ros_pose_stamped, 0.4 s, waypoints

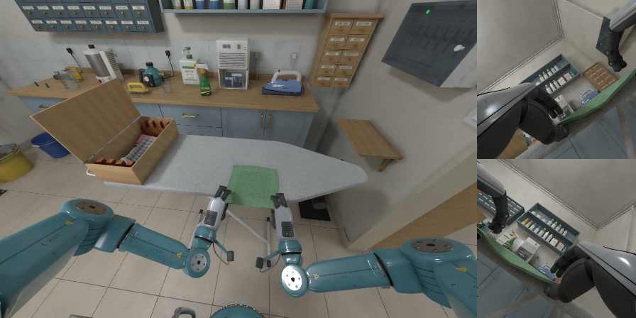R 458 -86 890, 86 15 -49, 50 -2 87, 25, tips 15 27 124, 21 66 125, 4 68 125. L 469 84 889, 85 -19 -49, -50 1 -87, 25, tips 16 -27 124, 21 -65 125, 4 -68 125. Base. Head 6 43. Camera 142 8 1395, 73 7 -68, 10 -99 0
right_pose: {position: {x: 0.4582, y: -0.0857, z: 0.8898}, orientation: {x: 0.589, y: 0.632, z: 0.401, w: 0.305}}
right_gripper: {position: 0.0247}
right_thumb: {thumb_x: 0.0154, thumb_y: 0.0275, thumb_z: 0.1241}
right_index: {index_x: 0.0210, index_y: 0.0661, index_z: 0.1251}
right_middle: {middle_x: 0.0042, middle_y: 0.0683, middle_z: 0.1249}
left_pose: {position: {x: 0.4687, y: 0.0836, z: 0.8894}, orientation: {x: -0.571, y: 0.648, z: -0.409, w: 0.295}}
left_gripper: {position: 0.0250}
left_thumb: {thumb_x: 0.0156, thumb_y: -0.0268, thumb_z: 0.1239}
left_index: {index_x: 0.0213, index_y: -0.0653, index_z: 0.1253}
left_middle: {middle_x: 0.0042, middle_y: -0.0683, middle_z: 0.1250}
base: {forward: 0.0000, left: 0.0000, turn_left: 0.000}
head: {pan: 0.101, tilt: 0.752}

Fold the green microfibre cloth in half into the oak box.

right_pose: {position: {x: 0.4564, y: -0.0860, z: 0.8902}, orientation: {x: 0.589, y: 0.632, z: 0.401, w: 0.304}}
right_gripper: {position: 0.0174}
right_thumb: {thumb_x: 0.0154, thumb_y: 0.0300, thumb_z: 0.1244}
right_index: {index_x: 0.0210, index_y: 0.0642, index_z: 0.1251}
right_middle: {middle_x: 0.0042, middle_y: 0.0661, middle_z: 0.1253}
left_pose: {position: {x: 0.4677, y: 0.0835, z: 0.8904}, orientation: {x: -0.571, y: 0.647, z: -0.409, w: 0.295}}
left_gripper: {position: 0.0180}
left_thumb: {thumb_x: 0.0152, thumb_y: -0.0287, thumb_z: 0.1242}
left_index: {index_x: 0.0213, index_y: -0.0657, index_z: 0.1255}
left_middle: {middle_x: 0.0042, middle_y: -0.0648, middle_z: 0.1254}
